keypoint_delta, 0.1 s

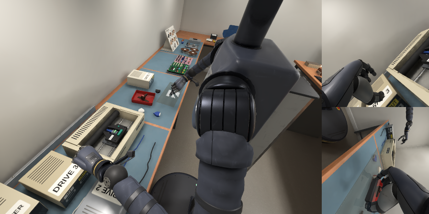R 158 676 1027, -60 77 23, -35 0 -94, 43, tips 15 7 125, 16 86 126, 6 44 63, -10 42 56, -22 41 51. L -253 584 340, -51 82 25, 65 56 -52, 31, tips 15 -15 125, 15 -79 126, 6 -43 75, -10 -40 66, -22 -39 60. Base. Camera 764, 6 63 77, 100 -10 0

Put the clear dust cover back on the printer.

R494453487493499484505499512t500520499i501480498m500500500r499500499l500500500 L500500500496498502502503497t500499499i500500500m500500499r500500500l500500500 B500500500
